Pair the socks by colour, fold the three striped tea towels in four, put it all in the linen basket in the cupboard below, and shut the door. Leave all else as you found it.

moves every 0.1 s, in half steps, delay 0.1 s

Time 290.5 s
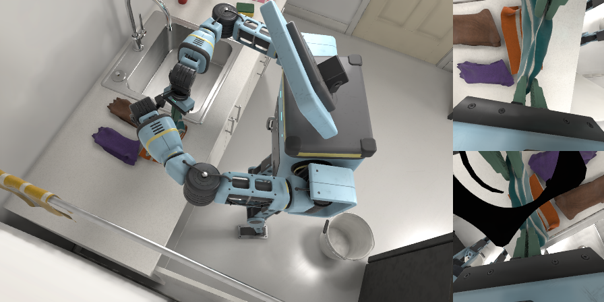C564 R469776413483597484422496562003e510725493 L451776389500600507578504438010e494715319

R562504490504486505500 L579502479504486505500e513476435
R561504489504486505500 L577504480504486505500e514482442
R562506488504486505500 L574506480505488503500e514486447
R561506486505488506500 L573504479505488503500
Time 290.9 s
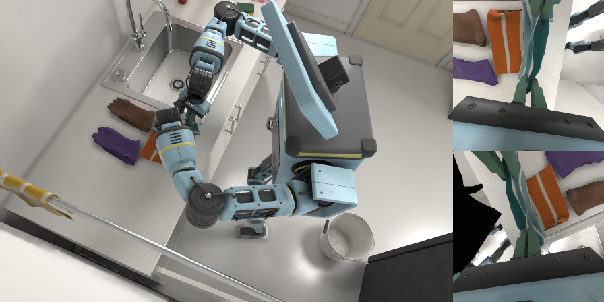C564 R483777410480597484416491554003e510724494 L468777385495599510584510446010e497711305

R561506486505488506500 L572504477504486505500
R561506483504486505500 L569506477504486505500
R560508482504486505500e490492482 L567506478505488503500
R559510480504486505500 L565506478504488505500
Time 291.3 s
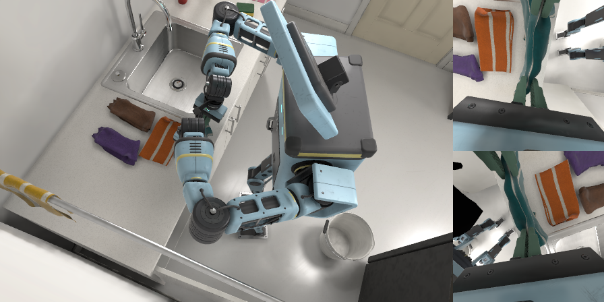C564 R496778407477596485412486545003e509724491 L484778379490599513588515455010e501709296

R560510479504488505500 L563508476503488503500
R565518475502492499500 L568518472500492497500e511498475
R568530472498496491500 L571528470498496491500e508504481
R559544474495498488500 L559542474495498488500
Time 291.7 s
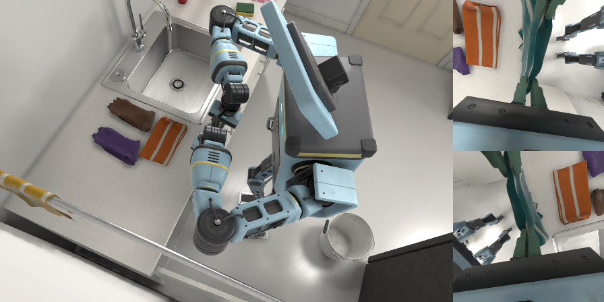C564 R510781402477596485409484538003e505726484 L498781374489598514591516462010e503709291

R546554480495498488500 L544554482495500488500
R524562491495500491500 L524564491497500490500
R506568498496500493500 L507568496495500491500
R500560500498500494500 L500558500496500493500
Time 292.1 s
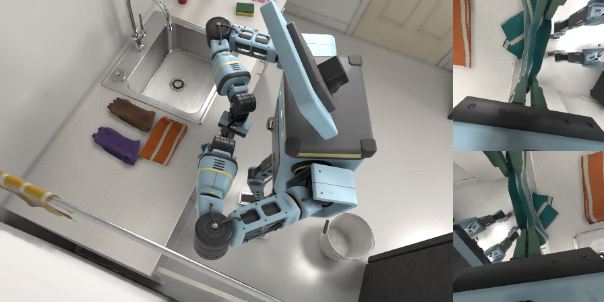C564 R518794398485597482408493538003e505736482 L507793370497599511592507462010e501717291

R498544501499500496500 L498542501
R498522501 L500524500
R500508500 L500508500500500500500
hold
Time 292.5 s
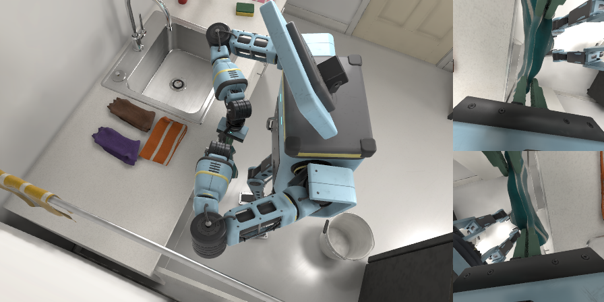C564 R518802398487597481408495538003e506741483 L506801370499600510592504462010e500721292

hold
hold
hold
R500498500
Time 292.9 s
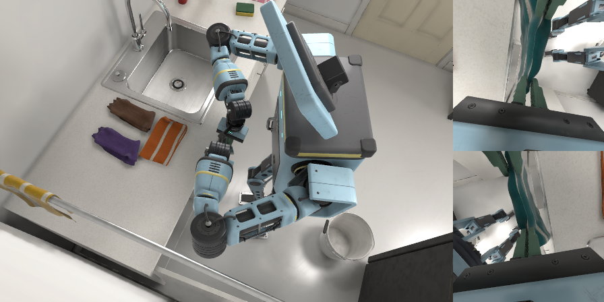C564 R518802398487597481408495538003e506741483 L506801370499600510592504462010e500721292

L501498502
R500498500
hold
hold
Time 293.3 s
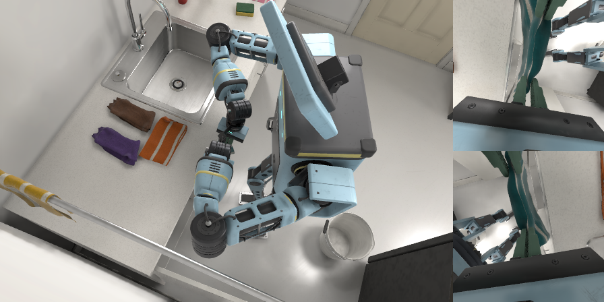C564 R518802398487597481408495538003e506740483 L507801371499600510592504462010e500721293

hold
hold
hold
hold
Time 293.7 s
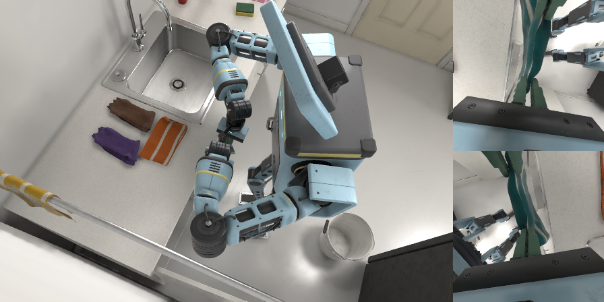C564 R518802398487597481408495538003e506740483 L507801371499600510592504462010e500721293

hold
hold
hold
hold
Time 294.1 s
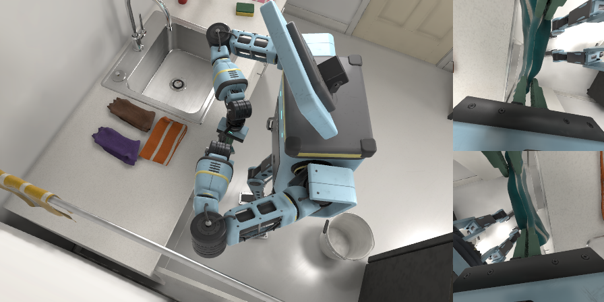C564 R518802398487597481408495538003e506740483 L507801371499600510592504462010e500721293

hold
hold
hold
hold
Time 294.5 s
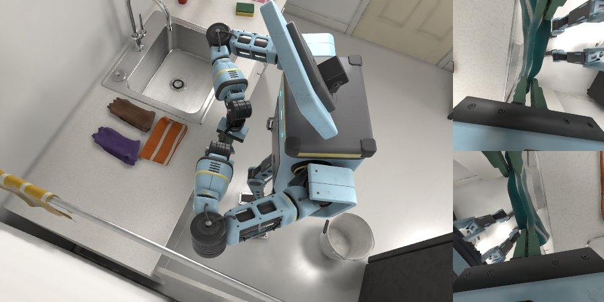C564 R518802398487597481408495538003e506740483 L507801371499600510592504462010e500721293

hold
hold
hold
hold
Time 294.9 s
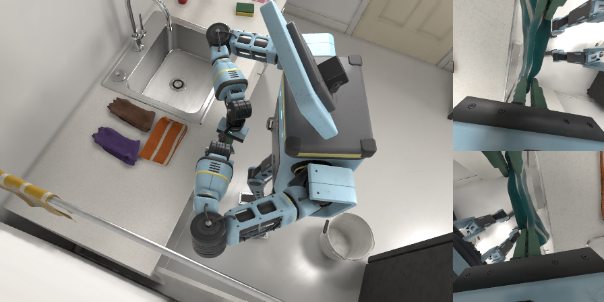C564 R518802398487597481408495538003e506740483 L507801371499600510592504462010e500721293

R490504503499500498500 L490504503
R479510509 L479510507499500498500e496500511
R469514513499500498500 L469516513e494502518
R462516516499500498500 L462516516499500498500
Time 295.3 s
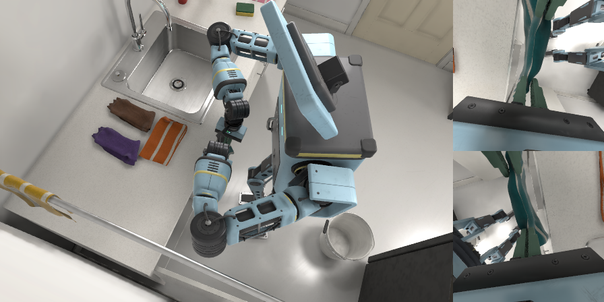C564 R515803400488597481408496538003e507741486 L504802372500600509592503462010e499721295

R459518516497500497500 L460518517
R457516517 L460516517500500497500
R457514517499500498500e507494518 L457514517
R457512517 L457512517499500498500
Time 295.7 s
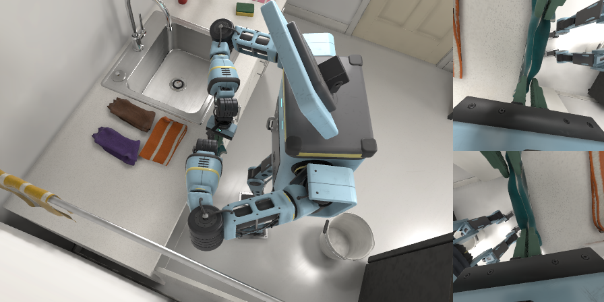C564 R506807403490597479408499538003e510740491 L495806375502600509592501462010e498724299

R457510517 L457512517
R456508518 L456508518
R456508518 L456508518
R456508518 L457508517
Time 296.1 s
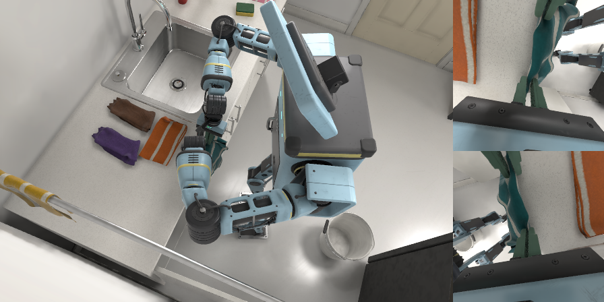C564 R497809407491597479407499538003e511740494 L485808379503600508592501462010e496727304

R456508518 L457508517e493506526
R454508517 L454508517e494506528
R454508517 L456510518e494510528
R459508516 L457510517e496512527
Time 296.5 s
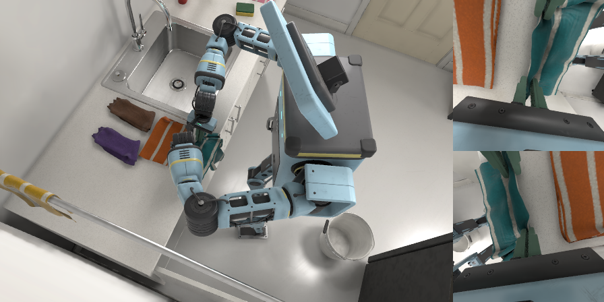C564 R487811411491597479407499538003e512740495 L475810383503600508592501462010e495729310

R467508514 L467510514e497510521
R476504509 L476504509
R488504505 L490502503
hold
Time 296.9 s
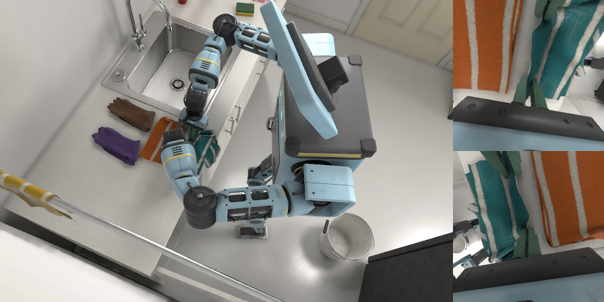C564 R480812414491597479407500538003e512740495 L469812386503600508592501462010e494730314

L500500500
hold
hold
hold
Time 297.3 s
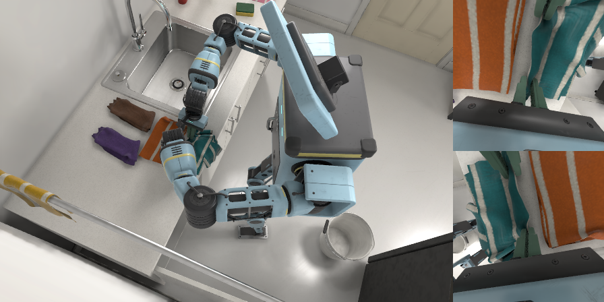C564 R480812414491597479407499538003e512740495 L469812386502600508592501462010e494730314

L500502500
hold
L500502500
hold
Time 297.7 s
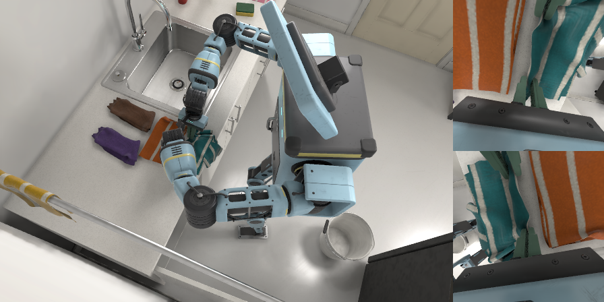C564 R480812414491597479407499538003e512740495 L469812386502600508592501462010e494731314

hold
hold
hold
hold
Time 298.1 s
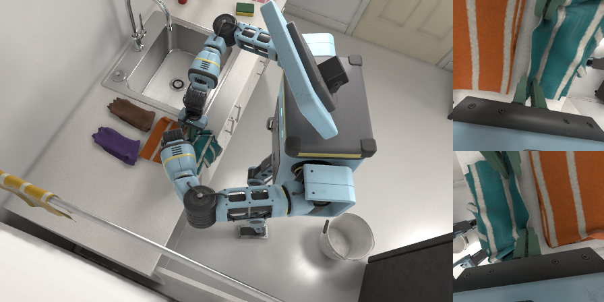C564 R480812414491597479407499538003e512740495 L469812386502600508592501462010e494731314

hold
R497500503500500500510 L496500501
R494500502500500500513 L493500504500500500510
R491502502 L491500505
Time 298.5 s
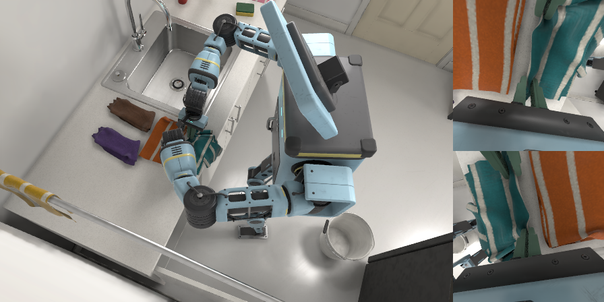C564 R480812414491597479408499538003e512740495 L468812386502600508592501462010e494731314

R491502502500500500521 L491500505500500500515
R493500504 L491500502
R494496502500500500519 L493498504
R496480501 L494480502
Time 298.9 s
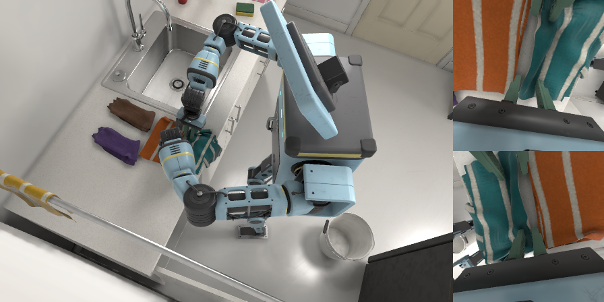C564 R478813415491597479408500538027e512740495 L467812387502600508592501462030e494731316

R497460503500500500506 L496460501500500500506
R498438501501498502500 L497438500501498502500
R503426500503494503503e499454506 L500424500503494503500e504454483
R506418501504490507500e502448509 L505418496505490506500e507446474
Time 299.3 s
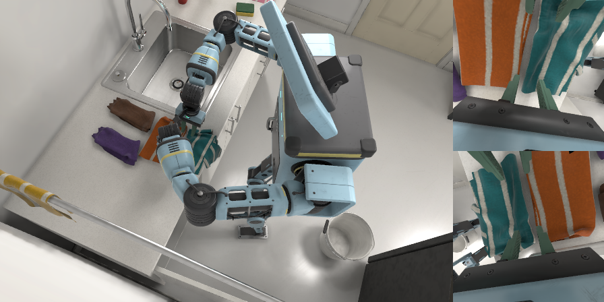C564 R478802415490597480407498537036e512733496 L466802387502600509593502463036e494724313

R511420504505486512500e505452509 L509420492508486509503e511448463
R518422503506484511500 L517422486509484511500
R521422503506484511504 L520422483509484511500
R520440502505488509500 L519440485506488508500
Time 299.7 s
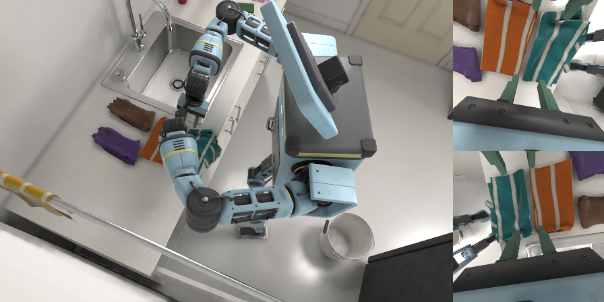C564 R480784415485597482404490527040e513723499 L468784385493599514596511474039e497713304

R514460501504492507500 L514462489504492505500
R507482502 L506480495
R501494502500498500500
L500500500500500500500
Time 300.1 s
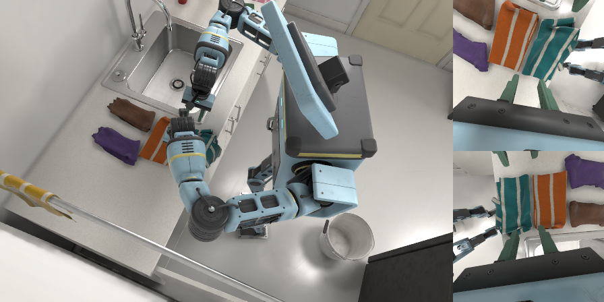C564 R483777416481597483403485522040e514721499 L471777383489598516597515479039e499711301

hold
hold
hold
hold
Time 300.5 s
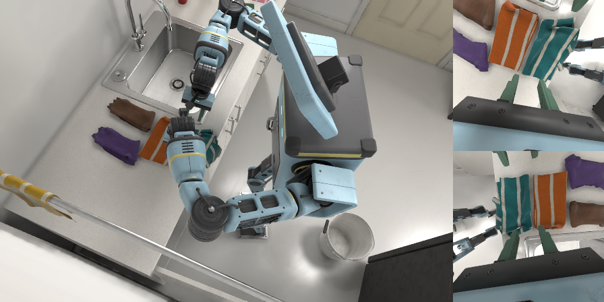C564 R483777416482597483403485521040e514720499 L471777383489598517597515479039e499711301

R500502500
R499504498 L497500500
hold
hold
hold
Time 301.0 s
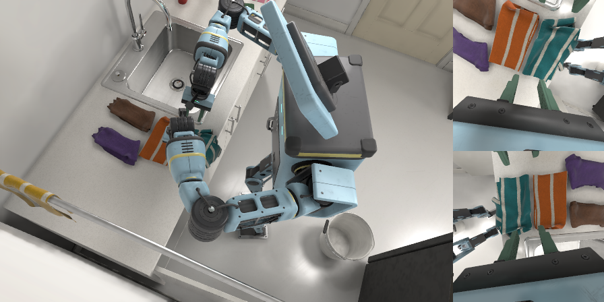C564 R483777416482597483403485521040e514721499 L470777383489598517597515479039e499711301

B501500504
B502501516
B505502532
R499500498 B507504547
B509505559
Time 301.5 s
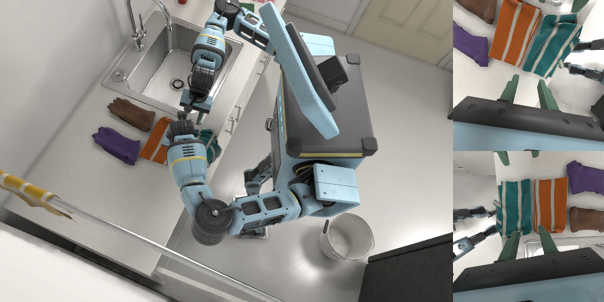C564 R480777409483597481402485515040e503721492 L470776375488598516598515485039e505711293

L499502498 B509505566
B510505568
B509505565
B508504557
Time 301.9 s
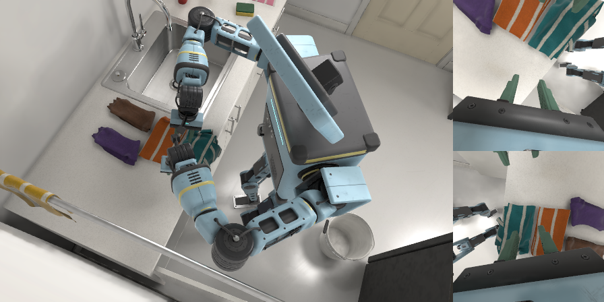C564 R473777386487597478401486495040e479721472 L470777351485598513599515505039e521711278

B507503545
B505502530
B502501514
hold
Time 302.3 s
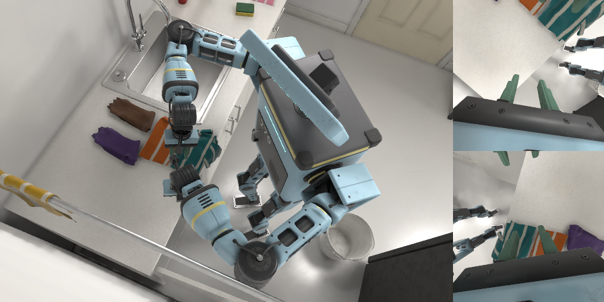C564 R472777372490597477403486483040e469721461 L473777337483598511597515517039e530711272

hold
hold
hold
hold
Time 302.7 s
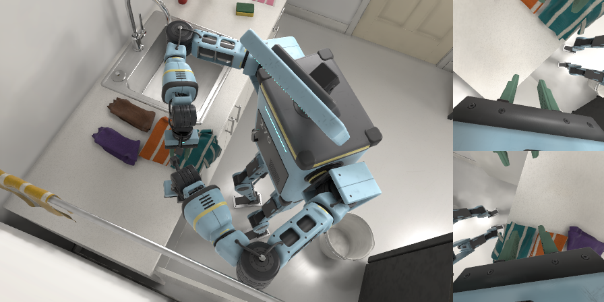C564 R472777372490597477403485483040e469721461 L473777337483598511597515517039e530711272

hold
hold
R503496503500508500500
R505498506502516499500
